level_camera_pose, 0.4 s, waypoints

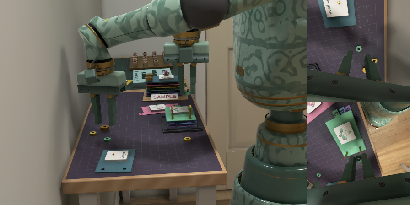R 74 296 1052, 0 100 0, 99 0 -13, 16. L -137 348 988, 1 100 0, -93 1 36, 29. Base. Camera 406, -1 30 95, 100 5 0
R519574513500600500599500487016 L466587497501600500407501536029 B500500500

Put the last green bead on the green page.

R520577513501600499599499487012
